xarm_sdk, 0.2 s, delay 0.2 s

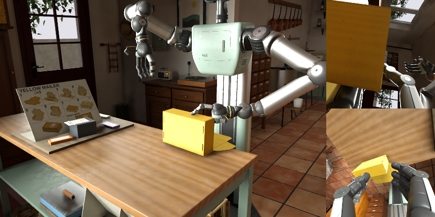R 518 -117 354, -1 20 -98, -34 -92 -19, 50, tips 0 -34 145, 23 33 147, 0 33 147, -23 33 147. L 434 84 166, 67 -74 -6, 9 0 100, 0, tips 0 9 144, 23 -6 146, 0 -7 147, -23 -8 147. Base. Camera 1420 765 510, -72 -64 -25, -66 75 -3
right.set_servo_cartesian([518.2, -117.4, 353.8, -169.2, 4.2, -19.6])
right.set_gripper_position(336)
right.move_thumb(0.0, -34.4, 145.0)
right.move_index(23.0, 33.2, 146.7)
right.move_middle(0.0, 33.1, 146.5)
right.move_ring(-23.0, 33.4, 146.8)
left.set_servo_cartesian([434.3, 84.0, 166.0, 93.5, 3.8, 42.7])
left.set_gripper_position(0)
left.move_thumb(0.0, 8.9, 144.2)
left.move_index(23.0, -5.8, 145.9)
left.move_middle(0.0, -6.6, 146.8)
left.move_ring(-23.0, -7.9, 146.6)
base.move(0.0, 0.0, 0.0)

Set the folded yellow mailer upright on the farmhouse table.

right.set_servo_cartesian([518.2, -117.6, 353.8, -169.2, 4.2, -19.6])
right.set_gripper_position(340)
right.move_thumb(0.0, -34.0, 145.0)
right.move_index(23.0, 32.9, 146.1)
right.move_middle(0.0, 33.7, 146.1)
right.move_ring(-23.0, 33.4, 146.1)
left.set_servo_cartesian([475.2, 81.3, 170.6, 103.9, 14.1, 43.9])
left.move_thumb(0.0, -4.7, 137.3)
left.move_index(23.0, 0.1, 143.4)
left.move_middle(0.0, 2.6, 143.0)
left.move_ring(-23.0, 2.0, 142.6)
